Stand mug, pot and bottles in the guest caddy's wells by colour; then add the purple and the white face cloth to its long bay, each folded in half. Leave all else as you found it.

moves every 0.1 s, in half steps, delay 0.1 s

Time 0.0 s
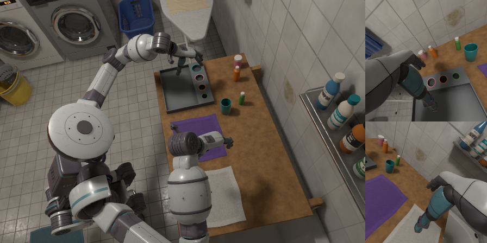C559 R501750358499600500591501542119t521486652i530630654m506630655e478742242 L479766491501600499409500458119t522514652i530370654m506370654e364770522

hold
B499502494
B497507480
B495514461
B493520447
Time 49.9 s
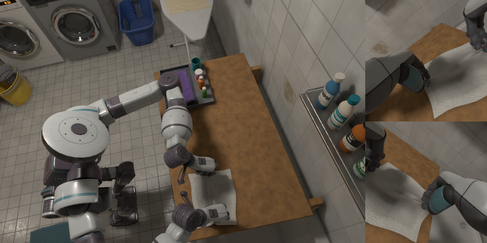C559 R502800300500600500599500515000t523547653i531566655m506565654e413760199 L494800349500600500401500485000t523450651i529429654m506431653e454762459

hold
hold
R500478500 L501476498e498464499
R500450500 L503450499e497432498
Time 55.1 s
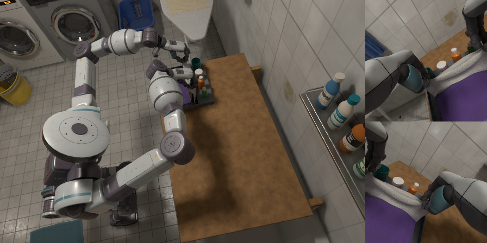C559 R474781472519598504596480518000t522547653i530567655m506565654e468728353 L466781521519598504403519482000t523450651i529429654m506431653e322760530

R439538489502500485500 L435538487502500485500
R443548490502500489500 L442546489501500487500
R450552491501500491500 L448552490502500489500
R451552492502500489500 L450552491502500489500
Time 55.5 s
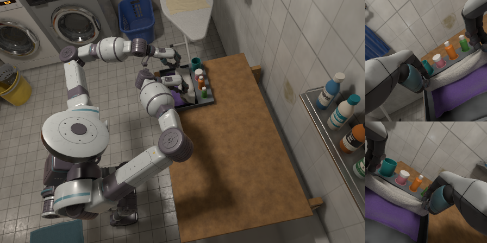C559 R462789470529596506594471517000t522547653i530567655m506565654e467729357 L453789518529596506406530482000t523450651i529429654m506431653e302760525

R451552492502500489500e494528529 L448552490502500489500e427502466
R451552492501500491500e502556529 L450550491501500491500e433506467
R460544493500500493500e501556526 L457544493500502493500
R473534495500500493500 L470532496501502494500
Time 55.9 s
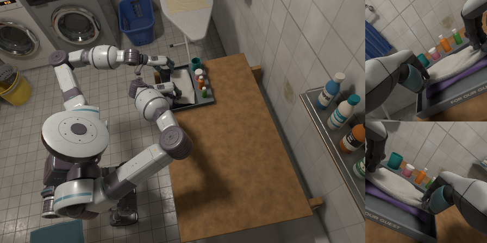C559 R452800468536593507592463517000t522547653i530567655m506566654e466736362 L443800516536593507409537483000t522450651i529429654m506431653e286760518

R485518498 L483518497
hold
R501500498 L501502498497500501500
hold
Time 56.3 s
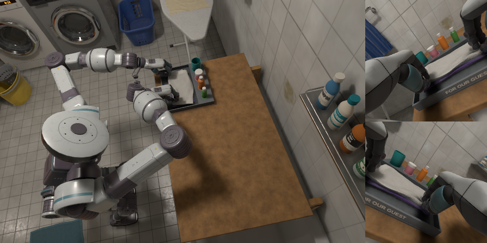C559 R449803468538592507590461517000t522548652i530567655m506566654e466740365 L440803516538592508409539484000t522450651i529429654m506431653e280760514

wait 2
R500498500t502519493i499485494m501495497 L500498500t501486495i500512496m500503499
R500496500t501506497i499498498m500505499 L500496500t500498499i501501499m500495501
R500494500t500487500i500516500m500518500 L500492500t499516502i501487501m500484502
R502490501t500478501i500517500 L500488500t499524502i501480501m500483501
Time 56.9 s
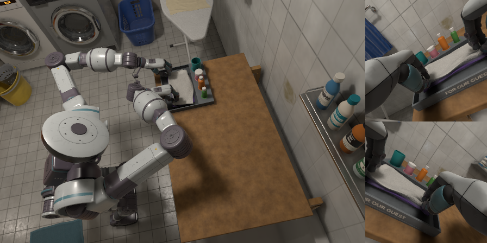C559 R449803467538592507591461517001t522547652i530568655m506569653e466739365 L440803515538592507409538483002t523450651i530429654m506427654e281760514

R503480502500500504500t500476501i500523500m500518501 L503480502500500504500t499524502i500482501m500485500
R506468501499500509500t499487501i500513500m500511501 L510468503499500509500t500513501m500492500
R511452502498500515500i500506500 L517452503498500515500
R515440502496500519500m500502500 L519438504496500519500t500501500e549500527
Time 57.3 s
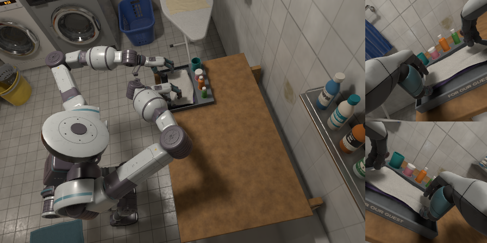C559 R450799468536593507592464517044t521525653i530590655m506589654e466738364 L441799516535593506408536483043t521474653i530410655m506410654e283759516

R517430503495500520500t500501500e499450474 L520430502497500521500e561502531
R517428503497500521500e493436473 L520430502497500521500e571502533
R514428504498500520500e488426474 L520430502498500520500e572498531
R515438502498500520500e490442478 L520436502496500519500e571502528
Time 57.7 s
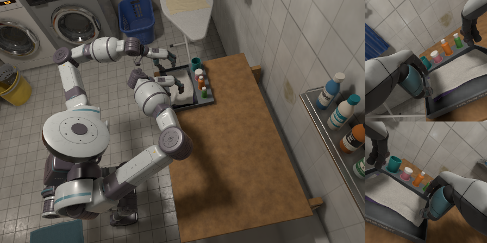C559 R453785468522598504596478518045t521525653i530591655m506591655e466728358 L444785516521598504404521482045t522475653i530409655m506409655e295759522

R512450503498500515500 L515452502498500515500
R509466501498500511500 L511468502498500511500
R503484502 L506484501
hold
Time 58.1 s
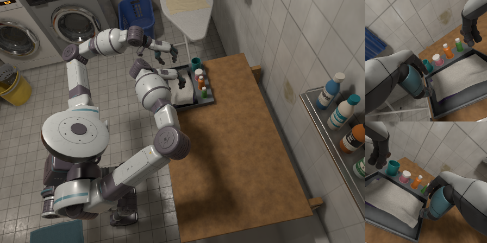C559 R455774468510599502598489518045t521525653i530591655m506591655e465720355 L447774517510599502402510482045t522475653i530409655m506409655e307759527

R497500501500500500500
hold
hold
hold
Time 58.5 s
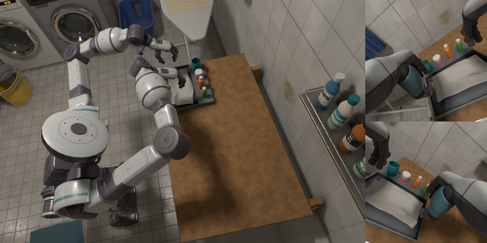C559 R455774468510599502598490518045t521525653i530591655m506591655e465720355 L447774517510599502402510482045t522475653i530409655m506409655e308759527

hold
hold
hold
hold
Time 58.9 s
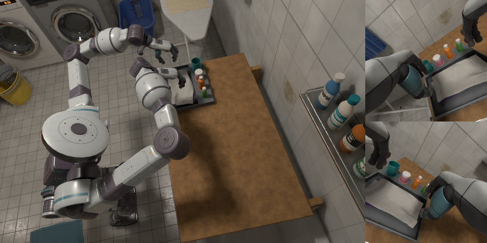C559 R455774468510599502598490518045t521525653i530591655m506591655e465720355 L447774517510599502402510482045t522475653i530409655m506409655e308759527

hold
hold
hold
hold
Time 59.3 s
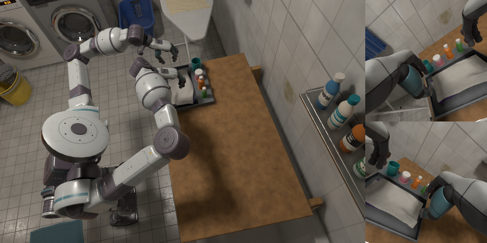C559 R455774468510599502598490518045t521525653i530591655m506591655e465720355 L447774517510599502402510482045t522475653i530409655m506409655e308759527

done
